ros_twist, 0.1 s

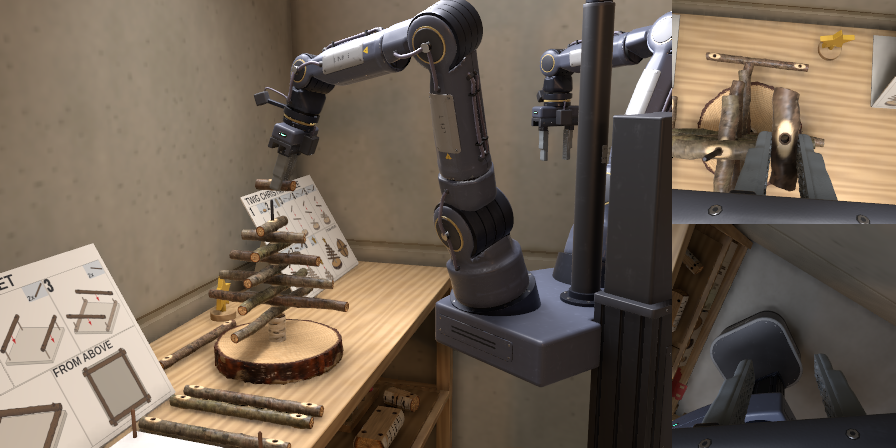R 332 -331 341, 0 0 -100, -34 -94 0, 50. L 377 419 341, 30 21 -93, 57 -82 0, 20. Base. Camera -842 1065 535, 83 -53 -20, -54 -84 -2

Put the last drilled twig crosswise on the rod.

right_twist: {linear: {x: 0.000, y: 0.000, z: 0.000}, angular: {x: 0.00, y: 0.00, z: 0.00}}
right_gripper: {position: 0.050}
left_twist: {linear: {x: -0.123, y: 0.042, z: 0.029}, angular: {x: 0.00, y: 0.00, z: 0.00}}
left_gripper: {position: 0.000}
cmd_vel: {linear: {x: 0.000, y: 0.000}, angular: {z: 0.00}}
